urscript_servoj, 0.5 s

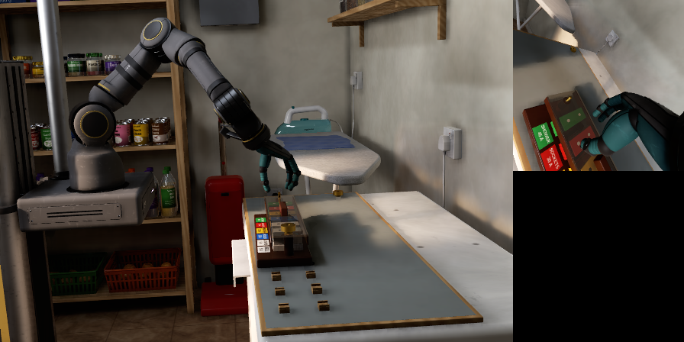R joints -18 40 -59 108 86 58 -105, 493 -150 114, 0 0 -100, 94 34 0, 40, tips 13 13 104, 20 66 106, 5 65 105. Torso joints 591. Base. Camera 383 -1472 399, 5 98 -18, 100 -5 -4
servoj([-0.3099, 0.7024, -1.0345, 1.8828, 1.4979, 1.0206, -1.8295])
rq_move(129)
set_thumb([0.013, 0.013, 0.104])
set_index([0.020, 0.066, 0.106])
set_middle([0.005, 0.065, 0.105])
set_torso([0.591])
set_base([0.000, 0.000, 0.0000])

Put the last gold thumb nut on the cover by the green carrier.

servoj([-0.3040, 0.7045, -1.0334, 1.8801, 1.4984, 1.0247, -1.8310])
rq_move(130)
set_index([0.020, 0.065, 0.106])
set_middle([0.005, 0.066, 0.105])
set_base([0.001, 0.083, 0.0000])
